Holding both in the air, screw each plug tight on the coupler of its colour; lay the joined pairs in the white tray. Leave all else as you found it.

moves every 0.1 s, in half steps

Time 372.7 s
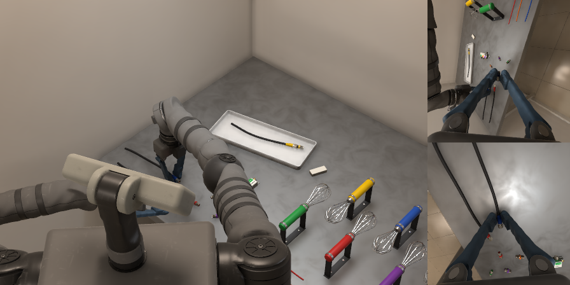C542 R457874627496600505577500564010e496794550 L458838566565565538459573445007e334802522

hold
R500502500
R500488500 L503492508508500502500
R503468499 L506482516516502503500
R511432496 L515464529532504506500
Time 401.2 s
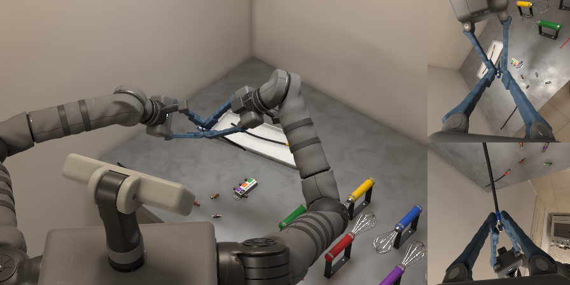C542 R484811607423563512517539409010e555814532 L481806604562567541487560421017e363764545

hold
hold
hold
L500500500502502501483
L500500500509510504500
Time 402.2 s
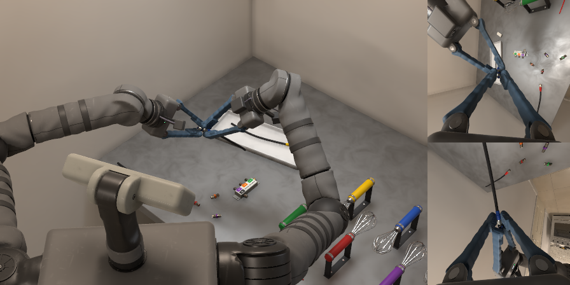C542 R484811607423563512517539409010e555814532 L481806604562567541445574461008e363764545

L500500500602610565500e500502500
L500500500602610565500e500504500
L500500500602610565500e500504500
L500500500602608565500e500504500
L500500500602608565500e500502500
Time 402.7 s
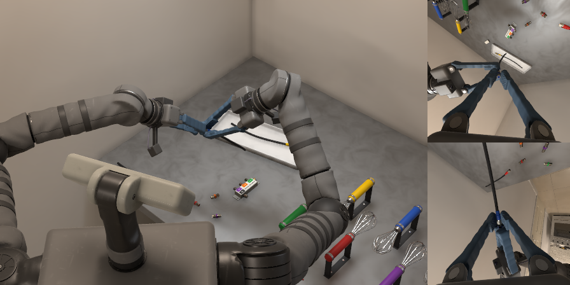C542 R484811607423563512517539409010e555814532 L481806604562567540425536555008e363765545

L500500500602608565500e500502500
L500500500602610565500e500502500
L500500500602610565500e500502500
L500500500602610565500
L500500500602608565500
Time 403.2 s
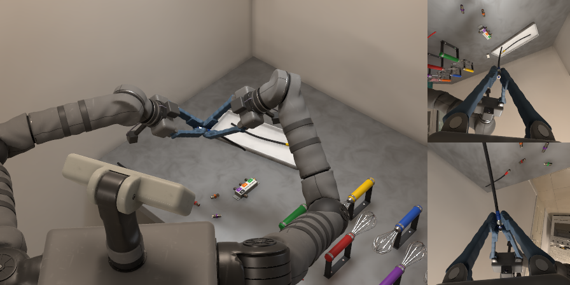C542 R484811607423563512517539409010e555814532 L481806604562567540485460590008e363765546

L500500500602608565500
L500500500602610565500
L500500500602610565500
L500500500603610564500
L500500500603610564500e498500499
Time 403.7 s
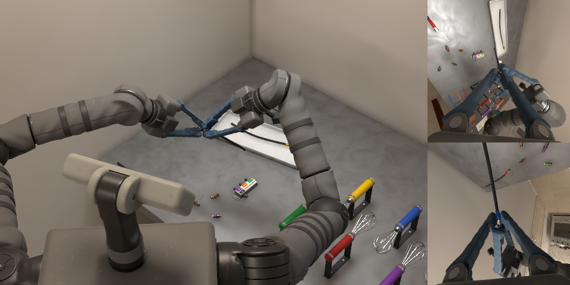C542 R484811607423563512517539409010e555814532 L481806604562567540561426529008e363766546

L500500500603610564500
L500500500602610565500
L500500500602608565500
L500500500602608565500
L500500500603610564500
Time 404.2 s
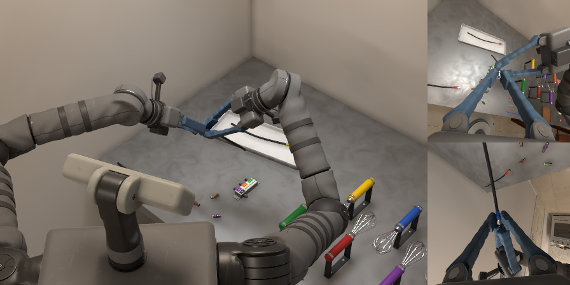C542 R484811607423563512517539409010e555814532 L481806604562567541572472437008e363767546

L500500500597604561500
L500500500574578546500
hold
hold
L500500500
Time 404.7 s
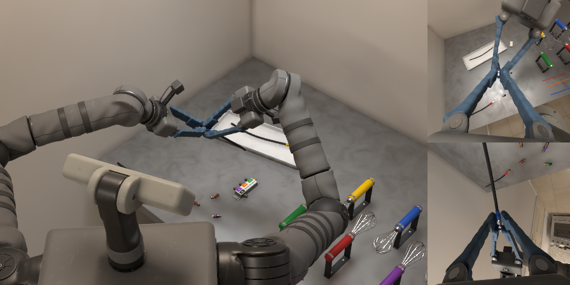C542 R484811607423563512517539410010e555814532 L481806604562567541534524409008e363768546

hold
hold
L500500500498498499510
L500500500491490496509
L500500500465464479500e500492500
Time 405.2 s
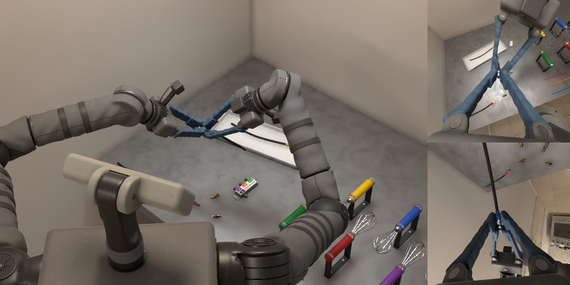C542 R484811607423563512517539409010e555814532 L481806604562567541534523409009e363768546

L500500500437434460500e500492500
L500500500415410445500
L500500500404398437500
L500500500400392435500
L500500500398392435500
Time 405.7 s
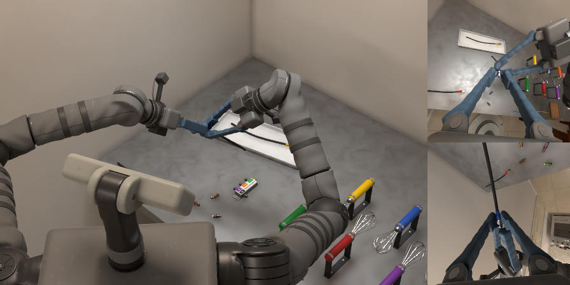C542 R484811607423563512517539409010e555814532 L481806604563567541574464443017e363767546

L500500500397390436500
L500500500398392435500
L500500500398390435500
L500500500398390435500e500492500
L500500500398390435500e500490500
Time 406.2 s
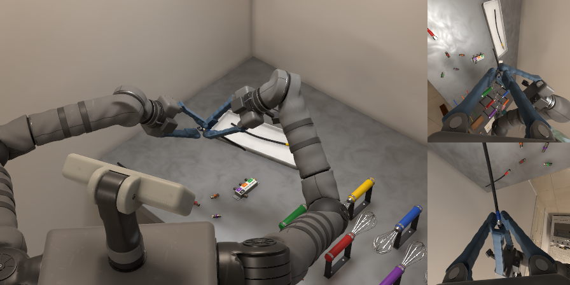C542 R484811607423563512517539409010e555814532 L481806604562567541555425537017e363767546

L500500500398392435500e500490500
L501500498398392435500
L500500500398392435500
L500500500396392434500
L500500500396392434500
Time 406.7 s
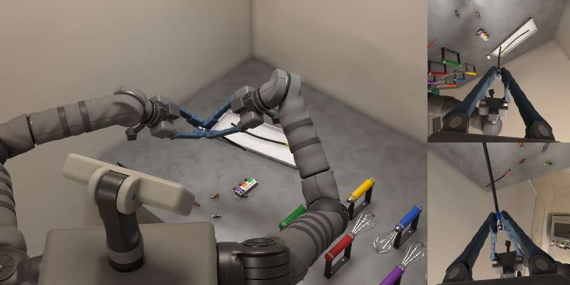C542 R484811607423563512517539409010e555814532 L481806604562567541477466591017e363765546

L500500500396390434500
L500500500397390436500
L500500500397390436500
L500500500398392435500e500490500
L500500500398392435500
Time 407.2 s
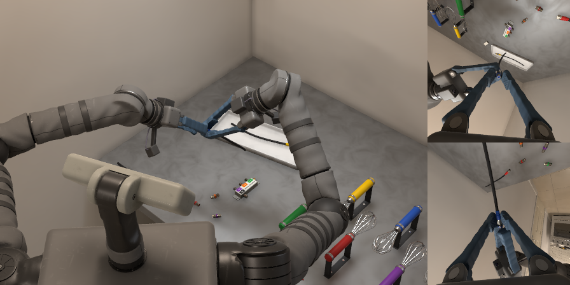C542 R484811607423563512517539409010e555814532 L481806604562567541423543547017e364765546

L500500500398392435500
L500500500398390435500
L500500500398390435500
L500500500398390435500
L500500500404396437500
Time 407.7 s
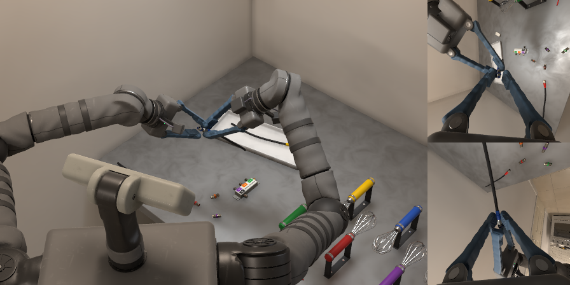C542 R484811607423563512517539409010e555814532 L481806604562567541452574453017e363764545

L500500500429424454500
L500500500457456473500
hold
hold
L501500498498498499500
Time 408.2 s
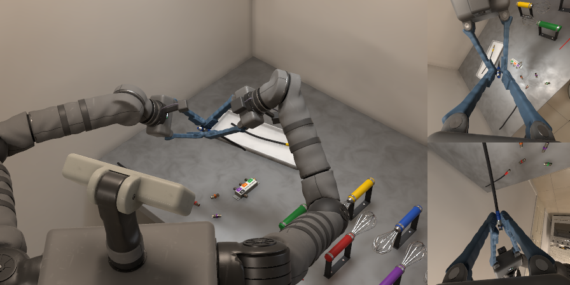C542 R484811607423563512517539409010e555814532 L481806605562567540487559421017e363764545

hold
hold
L500500500
hold
L500500500502500501483
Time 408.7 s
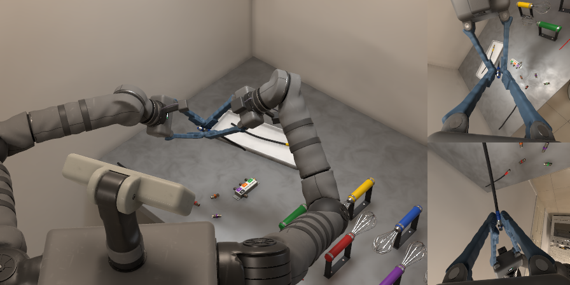C542 R484811607423563512517539409010e555814532 L481806604562567540487559421017e364764546

L500500500504502502500
L500500500515516509500
L500500500543546527500
L500500500570576544500
L500500500588596557500
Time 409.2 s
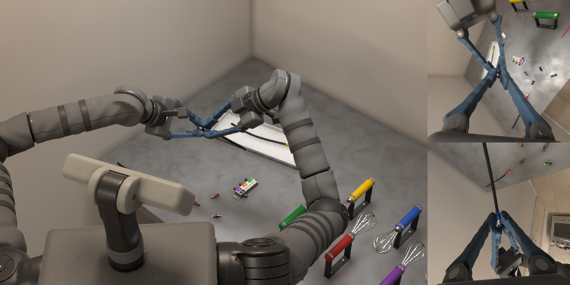C542 R484811607423563512517539410010e555814532 L481806604562567541467569436008e363764545

L500500500596604563500
L500500500600608565500e500498500
L500500500602610565500e500498500
L500500500602610565500e500498500
L500500500602610565500e500502500
